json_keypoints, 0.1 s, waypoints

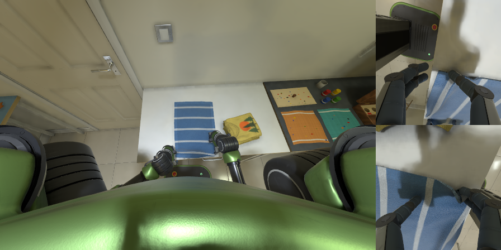R 311 -164 800, 0 0 -100, -94 -35 0, 79, tips 0 -43 145, 12 48 146, -12 58 145. L 225 85 801, 0 -18 -98, 99 16 -3, 38, tips 0 28 145, 12 -27 147, -12 -27 146. Base. Head 0 66. Camera 90 1 1602, 41 0 -91, 0 -100 0
{"right": {"points": [310.9, -164.1, 919.6, 357.0, -146.9, 799.5, 264.4, -181.1, 799.7], "thumb": [0.0, -42.5, 145.2], "index": [11.5, 48.3, 145.6], "middle": [-11.5, 58.3, 145.4]}, "left": {"points": [225.0, 106.0, 919.6, 253.5, 89.4, 800.6, 196.0, 80.1, 802.4], "thumb": [0.0, 28.2, 145.2], "index": [11.5, -27.0, 147.0], "middle": [-11.5, -27.2, 146.2]}, "base": [0.0, 0.0, 0.000], "head": [-0.001, 1.152]}

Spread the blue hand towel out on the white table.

{"right": {"points": [304.5, -165.6, 915.5, 349.9, -148.9, 795.7, 259.7, -182.5, 795.4], "thumb": [0.0, -36.5, 145.2], "index": [11.5, 42.4, 146.6], "middle": [-11.5, 53.3, 146.4]}, "left": {"points": [224.9, 105.9, 919.7, 253.7, 89.4, 800.7, 195.7, 80.0, 802.5], "thumb": [0.0, 28.8, 145.1], "index": [11.5, -27.4, 146.6], "middle": [-11.5, -27.6, 146.2]}, "base": [0.0, 0.4, 0.000], "head": [0.003, 1.151]}
